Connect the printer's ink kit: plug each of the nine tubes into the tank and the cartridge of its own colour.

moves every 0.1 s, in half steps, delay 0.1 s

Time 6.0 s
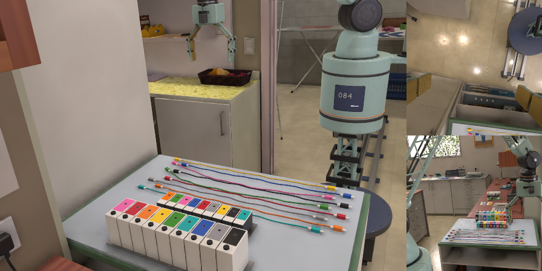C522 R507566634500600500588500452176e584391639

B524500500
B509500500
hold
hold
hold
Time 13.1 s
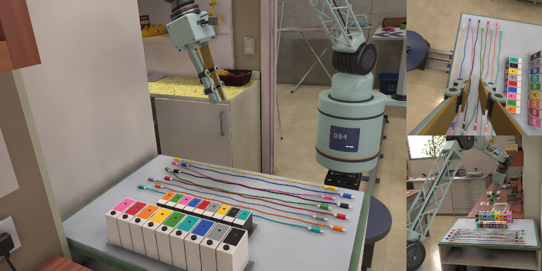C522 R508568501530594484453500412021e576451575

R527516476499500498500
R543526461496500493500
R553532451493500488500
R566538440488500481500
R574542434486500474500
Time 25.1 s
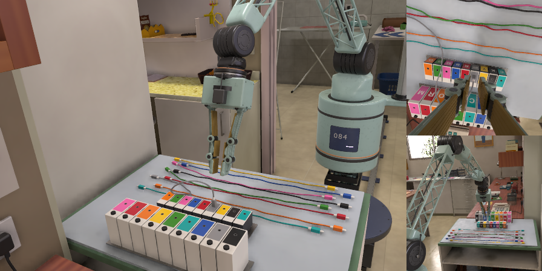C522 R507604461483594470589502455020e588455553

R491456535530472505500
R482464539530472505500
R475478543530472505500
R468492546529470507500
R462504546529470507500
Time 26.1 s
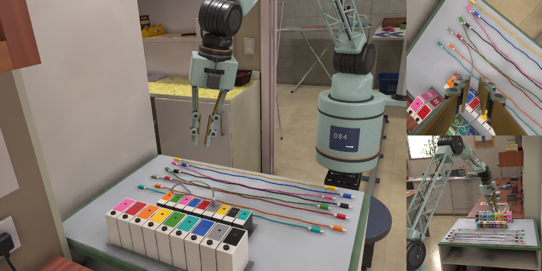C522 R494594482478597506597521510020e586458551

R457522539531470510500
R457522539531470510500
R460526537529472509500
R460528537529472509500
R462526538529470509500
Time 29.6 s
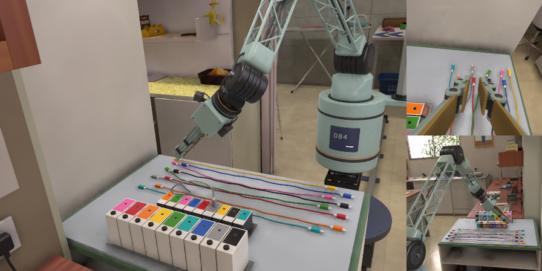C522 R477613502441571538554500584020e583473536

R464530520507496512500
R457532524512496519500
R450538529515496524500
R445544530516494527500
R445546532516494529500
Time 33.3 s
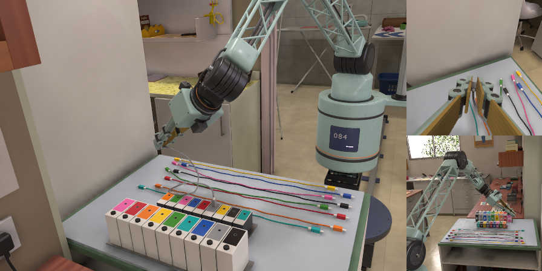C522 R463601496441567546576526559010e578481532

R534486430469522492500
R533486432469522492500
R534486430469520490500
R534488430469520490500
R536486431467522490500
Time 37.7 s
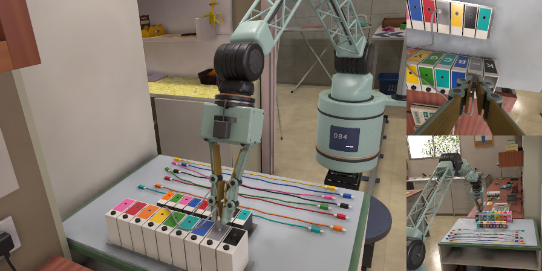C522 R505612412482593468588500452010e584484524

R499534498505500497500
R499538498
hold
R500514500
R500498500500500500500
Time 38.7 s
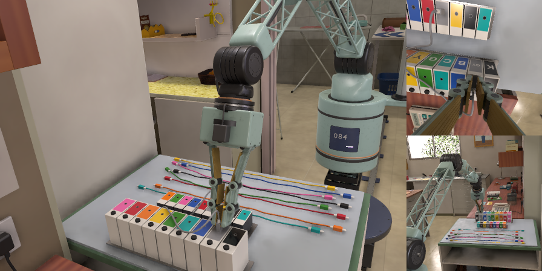C522 R505614412483594469588500452010e584485524

hold
hold
hold
R501500502
R504484507
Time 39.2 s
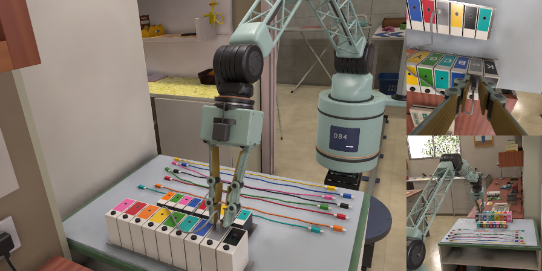C522 R505613412483593469588500452020e584485524

R507464512
R510442519
R509428529
R502420548506496500500
R492420564512492501500
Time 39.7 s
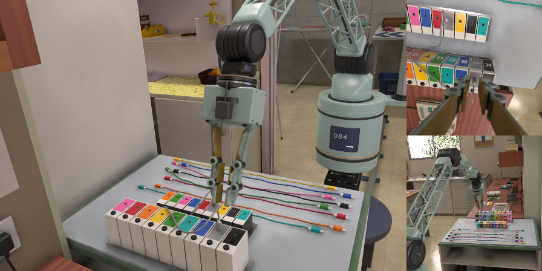C522 R507600417482593468588500452020e587476529

R483446568522486503500
R476474564529480507500
R471496557535476509500
R468504554535476509500
R469510552535478509500
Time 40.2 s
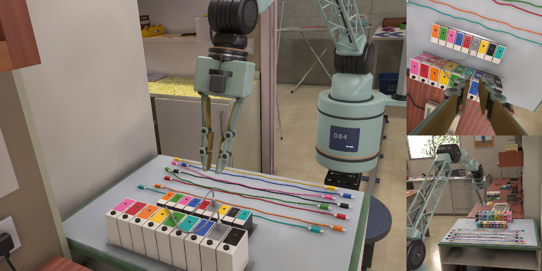C522 R502590434481597485594514469020e588470535

R467514551534478511500
R467516550534478511500
R467516551536478511500
R467514550536478511500
R469516550534478511500
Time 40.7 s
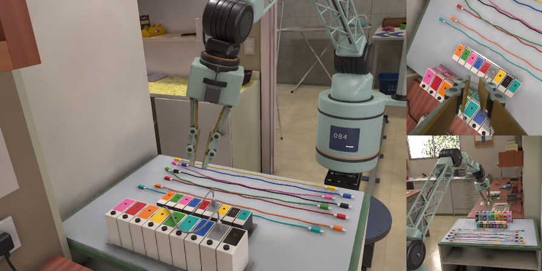C522 R494593446475597506596526491020e585477530

R467516551534478511500
R467514551534476511500
R467516550534476513500
R467516551534478513500
R467516551534478513500
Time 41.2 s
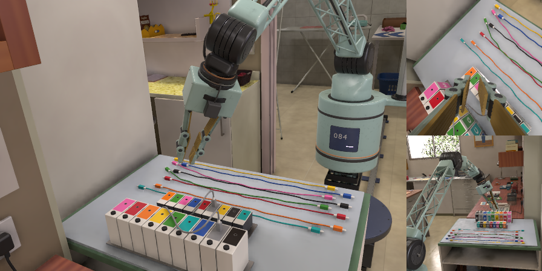C522 R484596461462588527592533523020e584482526

R467518550536476511500
R468520548534476511500
R468524548534478511500
R468526548534478513500
R470532544534476513500
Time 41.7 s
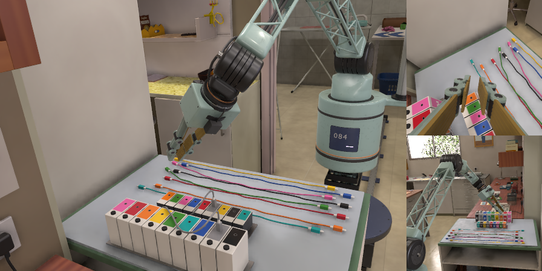C522 R476601474448575541582529550020e584485524

R472534545534476511500
R473536541533476510500
R474540539533478510500
R476542537533478510500
R477548535534476511500
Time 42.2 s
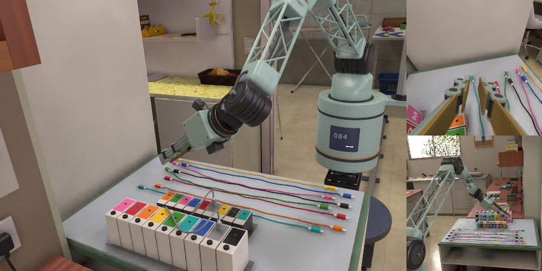C522 R468610485433557547566518573020e582491521

R479548534532476512500
R480552532531478510500
R477556533527480509500
R477556533519486507500
R479554534511492505500
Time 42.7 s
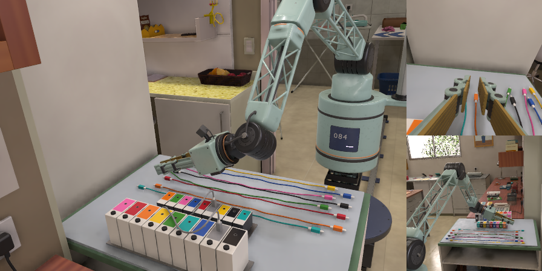C522 R462623494419538545550502587020e578500517

R483544529
R487532519
R493516511
hold
R500502500
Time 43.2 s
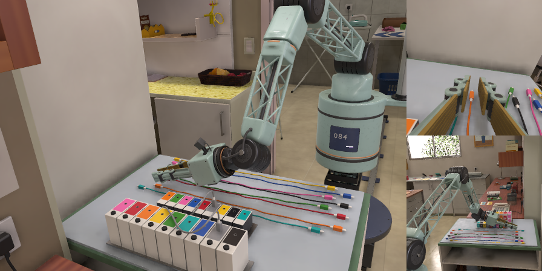C522 R459632499418535545548500588020e573508517

hold
hold
hold
R500512500
R500522500502502500500
R499530498
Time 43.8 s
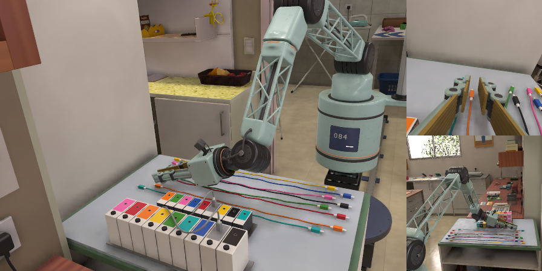C522 R459633499418536545548500588020e573508517

R499526498
R500522500500500502500
R502518500
hold
R500502500
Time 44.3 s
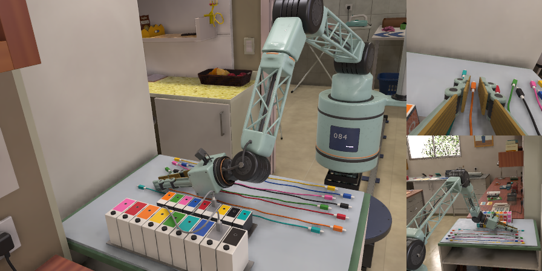C522 R459639499418534546549500587020e571515514

hold
R500500500
hold
hold
R500500500500500500480
hold
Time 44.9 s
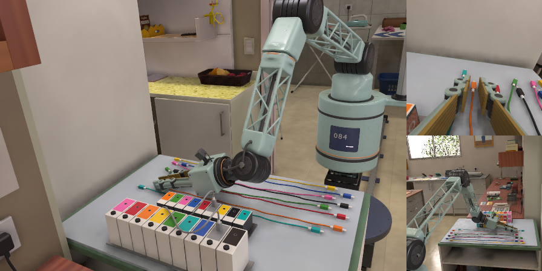C522 R459639499418534546549500587020e571515514

hold
hold
hold
hold
R500490500
R500474500
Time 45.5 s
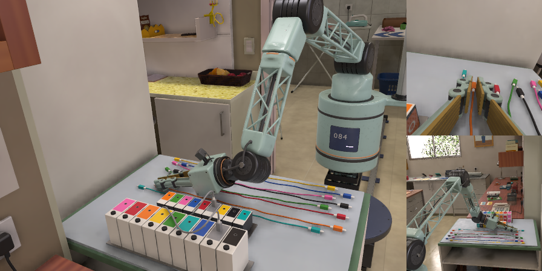C522 R459639499418534546549500587010e571515514

R500456500496502499500
R500444500491506496500
R500442500485512494500
R500450500477520492500
R500460500471522491500
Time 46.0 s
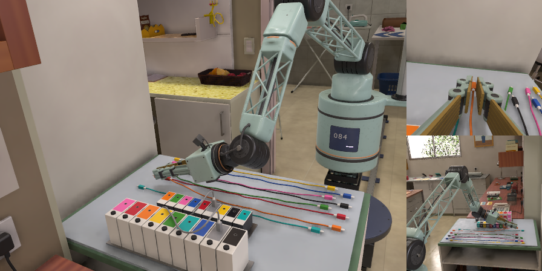C522 R459628499420538546552504585010e574505518

R500464500469522490500
R500464498469522490500
R501466496469522490500
R501466494469522490500
R504466493469522490500
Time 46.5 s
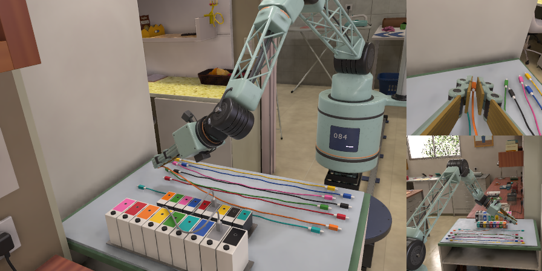C522 R459618498434557549569520570010e574494525

R502466492467522490500
R504466491467522490500
R505468487469522490500
R506468485469522492500
R506470483469522492500
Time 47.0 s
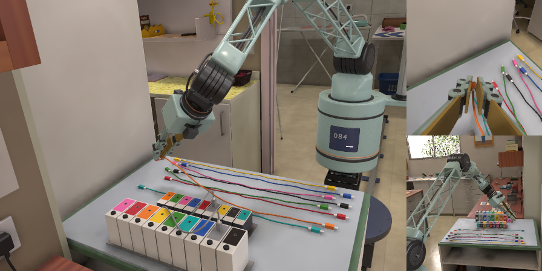C522 R460610496447573543582530549010e573485533

R507472481469522490500
R507472479467522490500
R507476479467522490500
R510476478467520490500
R511478474467520490500
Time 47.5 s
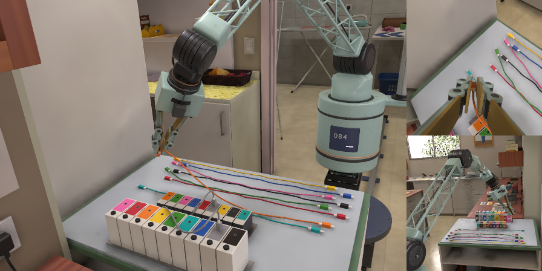C522 R462602491462588529592533520010e571478541

R510478476467522490500
R511480474469522490500
R511482472469522490500
R512486470467522490500
R512490470467520490500
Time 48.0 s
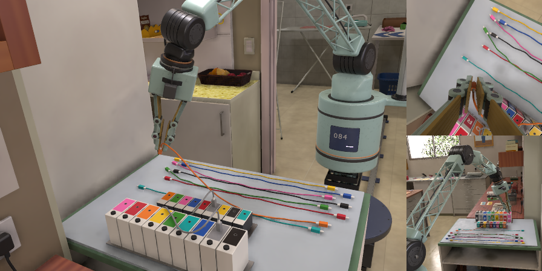C522 R465596483473596511596528492010e571473548

R514494468467520490500
R514502468467522490500
R511512472467522490500
R510526478466522489500
R508534484465520491500
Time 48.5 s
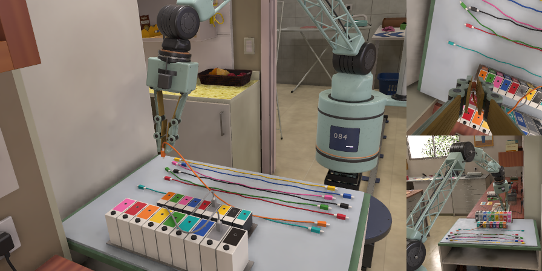C522 R469595476480598491594516469010e570469554

R505550489471518493500
R503568495479514495500
R502582499487508495500
R502578500
R500564502
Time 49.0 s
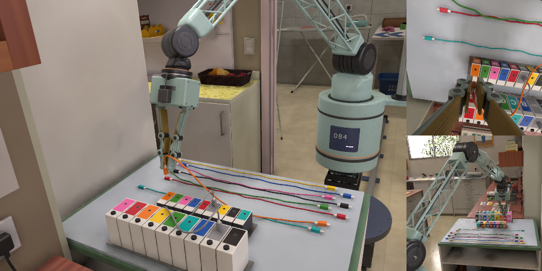C522 R470607472483594471588501453010e565470558

R500548500
R501532502
hold
hold
hold
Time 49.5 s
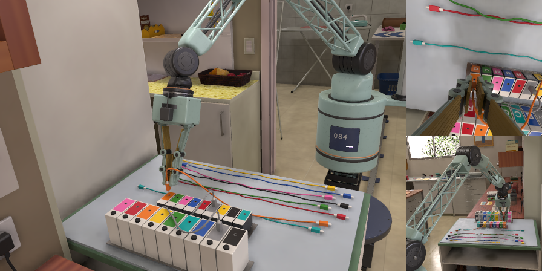C522 R470621472484594469588500452010e562475556

R500502500
hold
hold
hold
hold
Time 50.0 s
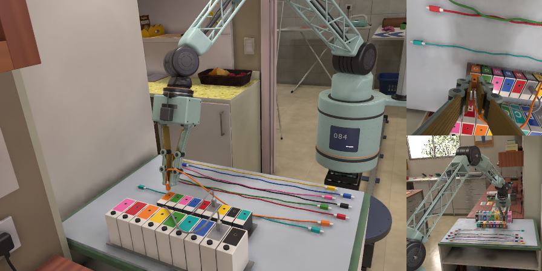C522 R470621472484594470588500452010e562475556

hold
hold
hold
hold
hold
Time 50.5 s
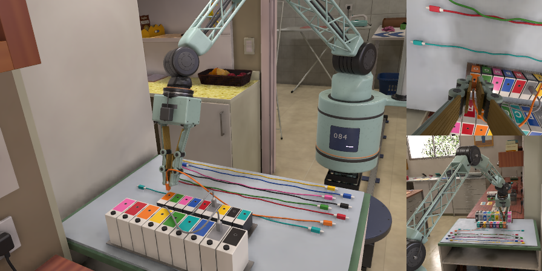C522 R470621472484594470588500452010e562475556

hold
R500506498498500500500
R499514496
R499518498498500501500
R500518500
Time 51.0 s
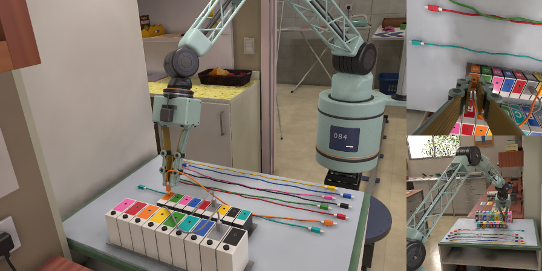C522 R470622472484594469588499452010e562476556

R502518500500500500500
R500526498
R499532498503500497500
R499534498
R499532498
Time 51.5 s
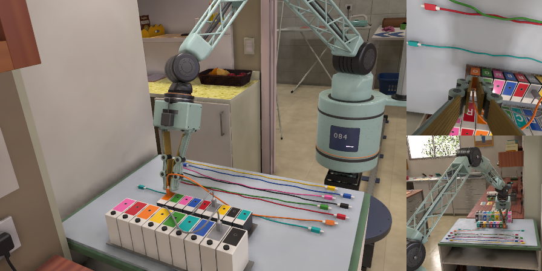C522 R470625472484593468588499452010e560477555

hold
R499518498
R500502498502502499500
R500500498
hold
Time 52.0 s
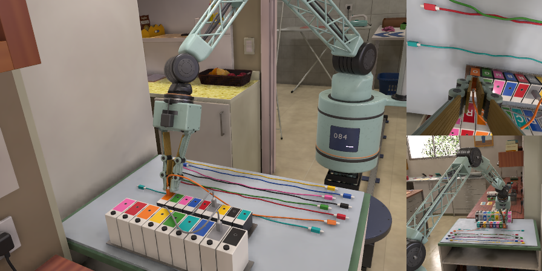C522 R470625472484594469588499452010e561477555

hold
hold
hold
hold
hold
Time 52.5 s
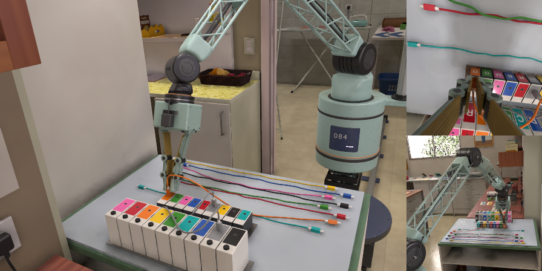C522 R470625472483593468588499452010e561477555

hold
R500500500500500500510
R500500500498498500500
hold
hold
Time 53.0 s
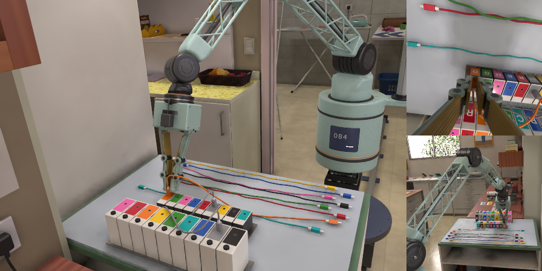C522 R470625472484594469588499452011e561477555

hold
hold
R501494502
R502478507
R507458512
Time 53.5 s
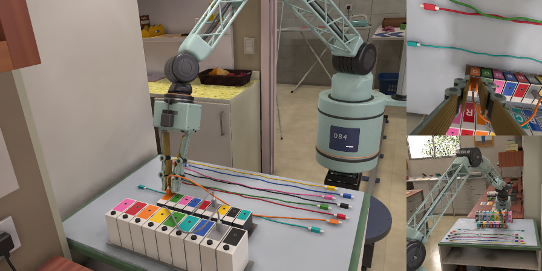C522 R470625472484594469588499452020e561477555

R510438519
R514422526
R519410532501502496500
R523404531505506489500
R533408523509514480500
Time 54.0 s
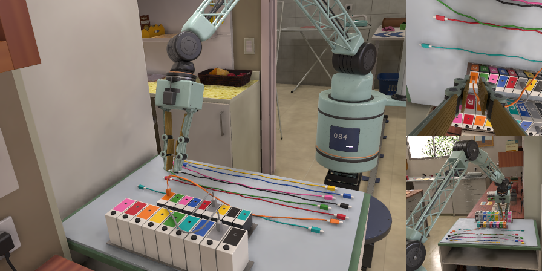C522 R473608478484593468587499452020e567465562

R544424513512518470500
R558446500513520466500
R565468487513520466500
R572486477515520467500
R573500473515520467500
